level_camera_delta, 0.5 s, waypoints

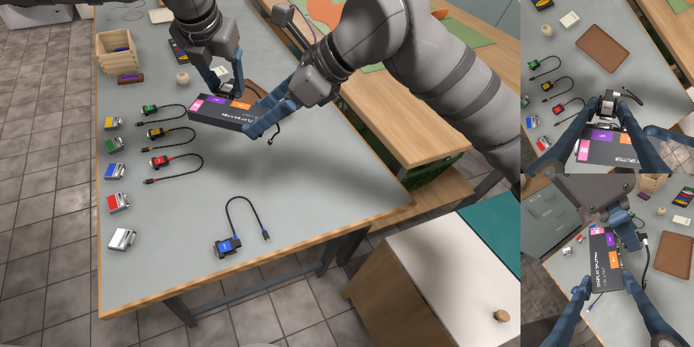R -2 349 406, -60 78 21, 32 0 95, 59. L -69 346 499, 13 93 35, 94 0 -33, 37. Camera 600, 0 79 62, 100 0 0

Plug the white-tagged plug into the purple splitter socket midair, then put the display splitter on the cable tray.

R500499500500500501490 L496499496500499501463
